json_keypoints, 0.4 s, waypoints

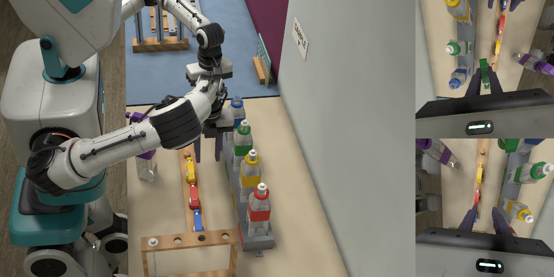R 419 -22 229, 1 5 -100, 100 -1 1, 44. L 444 153 260, 0 0 -100, -97 -25 1, 20. Base. Camera 268 -1012 1241, 11 72 -68, 99 -13 2
{"right": {"points": [418.6, -28.5, 349.2, 387.4, -21.9, 229.1, 451.5, -22.3, 229.6]}, "left": {"points": [444.5, 152.7, 379.8, 424.5, 147.5, 259.9, 463.4, 157.5, 259.7]}, "base": [0.0, 0.0, 0.000]}

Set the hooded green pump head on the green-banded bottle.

{"right": {"points": [379.8, -23.0, 259.2, 347.7, -16.6, 139.4, 411.9, -17.0, 139.4]}, "left": {"points": [521.8, 96.9, 429.8, 509.5, 88.5, 309.8, 534.9, 104.8, 309.9]}, "base": [-0.5, 0.0, 0.000]}
